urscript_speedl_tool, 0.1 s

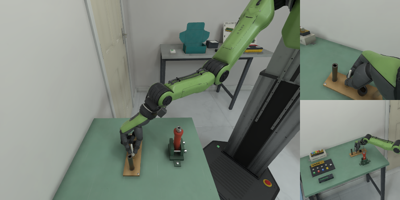R -74 426 298, 0 92 -39, -100 0 -1, 0, tips 15 37 125, 16 55 126, 6 44 74, -10 40 66. Base. Camera 473, -1 57 82, 100 2 0

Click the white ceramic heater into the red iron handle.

speedl(in_tool([0.000, 0.000, 0.000, 0.00, 0.00, 0.00]), a=5)
rq_move(255)
set_thumb([0.001, 0.019, -0.010])
set_index([0.006, -0.020, -0.012])
set_middle([0.000, 0.000, 0.000])
set_ring([0.000, 0.000, 0.000])
set_base([0.000, 0.000, 0.00])
